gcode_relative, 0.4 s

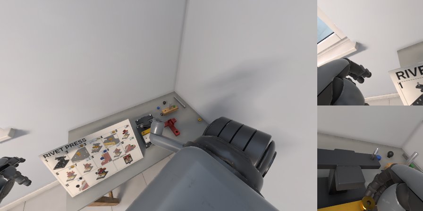R 445 -334 842, 16 11 -98, 56 -83 0, 18, tips 15 31 123, 25 67 124, 6 64 123, -13 40 62. L 556 266 1058, 1 -1 -100, -98 -18 0, 96, tips 17 13 122, 29 -106 123, 6 -107 125, -18 -107 121. Base. Head -44 47. Camera 106 -57 1547, 49 -48 -73, -70 -71 0

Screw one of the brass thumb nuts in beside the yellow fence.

T1 G91 G1 X1.0 Y1.4 Z-0.4 A0.0 B-0.3 C-21.1 S5.8
T1 M100 (thumb) -6.3 -30.3 11.5
T1 M100 (index) 1.0 17.6 5.1
T1 M100 (middle) 0.0 12.5 4.8
T1 M100 (ring) -0.1 0.0 1.5
